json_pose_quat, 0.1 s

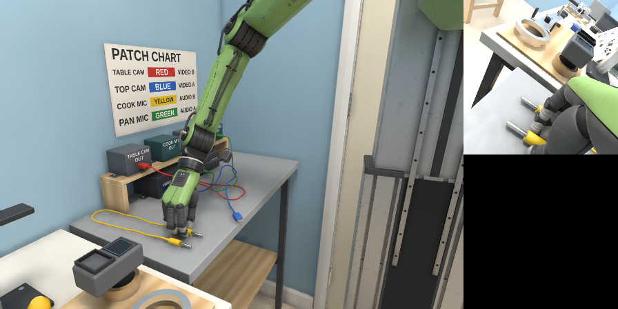R 125 -509 815, -1 1 -100, 100 -1 -1, 14, tips 15 32 125, 23 61 126, 6 60 125, -10 40 66. Base. Camera 605 -177 1174, -88 -38 -29, -40 92 -1
{"arm": {"position": [0.125, -0.509, 0.815], "rotation": [0.006, -0.712, -0.702, 0.001], "gripper": 0.014, "thumb": [0.015, 0.032, 0.125], "index": [0.023, 0.061, 0.126], "middle": [0.006, 0.060, 0.125], "ring": [-0.010, 0.040, 0.066]}, "base": [0.000, 0.000, 0.000]}

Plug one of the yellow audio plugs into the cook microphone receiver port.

{"arm": {"position": [0.119, -0.510, 0.812], "rotation": [0.009, -0.713, -0.701, 0.006], "gripper": 0.000, "thumb": [0.015, 0.036, 0.125], "index": [0.023, 0.054, 0.126], "middle": [0.006, 0.055, 0.125]}}
